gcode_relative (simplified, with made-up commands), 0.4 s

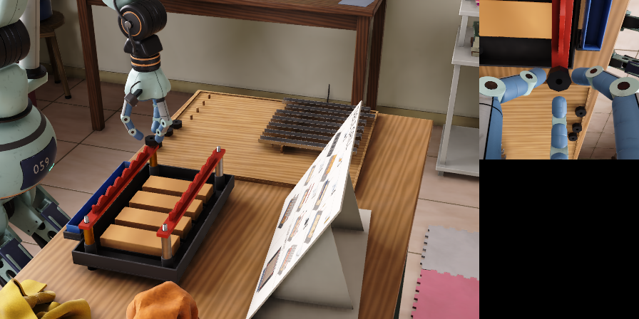R 382 -61 919, 0 0 -100, -91 42 0, 33, tips 0 -25 147, 21 12 147, -21 12 146. Base. Camera 1010 -1247 1585, -30 82 -48, 94 33 -1

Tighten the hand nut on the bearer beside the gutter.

G91 G1 X0.2 Y0.2 Z-3.1 A0.0 B0.0 C0.4 S24.4
M100 (thumb) 0.0 4.4 0.1
M100 (index) -5.3 -2.4 -0.1
M100 (middle) 3.1 -2.1 1.0
